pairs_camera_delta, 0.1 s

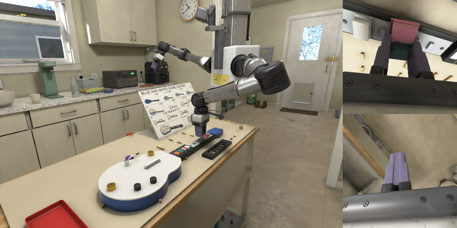R -141 -375 1487, -47 88 10, -34 -28 89, 0. L 151 95 966, 3 96 28, -55 25 -80, 30. Base. Camera 436, -3 -96 -27

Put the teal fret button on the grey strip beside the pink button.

R: position x=+0 y=+0 z=+0 | L: position x=-1 y=+0 z=+0 rotation rx=+0.6 ry=+17.8 rz=+5.0 grip=-29 | base forward=+0 left=+0 turn_left=+0.0
